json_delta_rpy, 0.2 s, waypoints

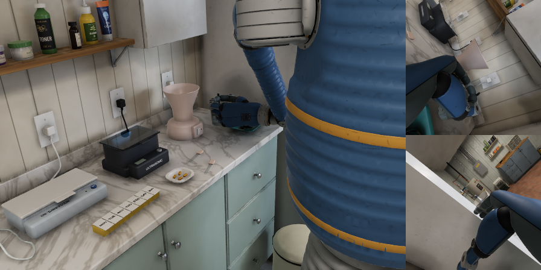R 561 -58 504, 91 39 -14, 39 -92 0, 154, tips 26 -17 196, 37 167 199, 7 168 200, -22 168 194. L 820 256 120, 95 31 6, 30 -95 13, 0, tips 30 -61 176, 34 -85 179, 11 -70 114, -18 -65 101. Camera -677 514 624, 91 -11 -40, -14 -99 -5

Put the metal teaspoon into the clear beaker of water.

{"right": {"position": {"x": 0.2, "y": 0.1, "z": -0.1}, "rotation": {"roll": 0.0, "pitch": -0.1, "yaw": 0.0}}, "left": {"position": {"x": -0.3, "y": -0.1, "z": 0.1}, "thumb": {"thumb_x": 0.0, "thumb_y": 6.0, "thumb_z": 0.0}, "index": {"index_x": -1.0, "index_y": -8.0, "index_z": 0.0}, "middle": {"middle_x": 0.0, "middle_y": 0.0, "middle_z": 1.0}, "ring": {"ring_x": 0.0, "ring_y": 0.0, "ring_z": 0.5}}}
